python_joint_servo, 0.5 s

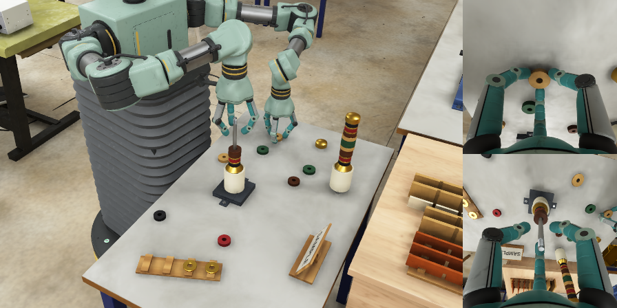R joints 102 26 -85 97 -120 122 130, 488 -95 224, 0 0 -100, 16 99 0, 37, tips 0 -26 146, 23 13 146, -23 13 146. L joints 84 45 -99 117 -129 96 94, 429 198 15, 0 0 -100, 64 76 0, 35, tips 0 25 147, 23 -13 146, -22 -13 147. Torso joints 293. Base. Camera 1112 -852 888, -51 61 -61, 76 65 1
right.servo_j([1.787, 0.453, -1.483, 1.700, -2.092, 2.129, 2.274])
right.gripper.move(0.037)
right.move_thumb(0.000, -0.026, 0.146)
right.move_index(0.023, 0.013, 0.146)
right.move_middle(-0.023, 0.013, 0.146)
left.servo_j([1.466, 0.779, -1.721, 2.046, -2.258, 1.681, 1.648])
left.gripper.move(0.035)
left.move_thumb(0.000, 0.025, 0.147)
left.move_index(0.023, -0.013, 0.146)
left.move_middle(-0.022, -0.013, 0.147)
torso.move(0.293)
base.move(0.000, 0.000, 0.000)

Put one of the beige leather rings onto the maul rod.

right.servo_j([1.879, 0.572, -1.470, 1.801, -2.034, 2.198, 2.211])
right.gripper.move(0.059)
right.move_thumb(0.000, -0.037, 0.146)
right.move_index(0.032, 0.019, 0.146)
right.move_middle(-0.032, 0.019, 0.146)
left.servo_j([1.580, 0.661, -1.656, 2.021, -2.166, 1.801, 1.669])
left.gripper.move(0.017)
left.move_thumb(0.000, 0.012, 0.142)
left.move_index(0.007, -0.005, 0.139)
left.move_middle(-0.007, -0.004, 0.140)
